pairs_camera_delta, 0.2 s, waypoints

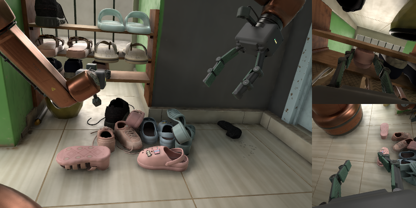R 173 -48 589, -61 79 -4, -50 -34 80, 95. L -237 -128 940, -9 -27 96, -99 -4 -11, 63. Camera 462, 9 -93 -37

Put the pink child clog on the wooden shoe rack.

R: position x=+0 y=+0 z=+0 | L: position x=-1 y=+2 z=+5 rotation rx=-0.4 ry=-0.1 rz=+0.2 grip=+17
